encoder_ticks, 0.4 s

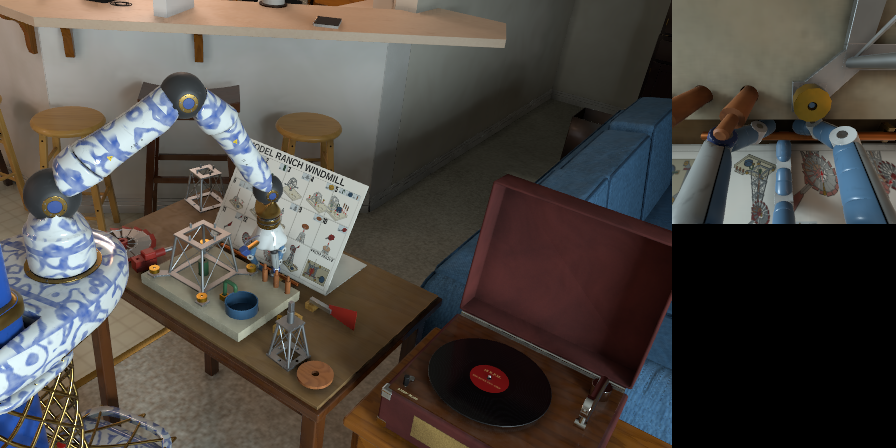R joints 43 49 3 100 1 27 -89, 444 -313 28, 9 -1 -100, 69 73 5, 21, tips 0 -20 147, 17 10 146, -14 8 145. Torso joints 539. Base. Camera -813 -949 1009, 81 30 -51, 39 -92 8
2532,2601,2078,3185,2065,2358,1040,21,0,-20,147,17,10,146,-14,8,145,539,0,0,2048

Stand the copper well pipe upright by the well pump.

2529,2603,2077,3182,2064,2360,1042,14,0,-15,147,14,8,146,-12,7,146,538,0,0,2048
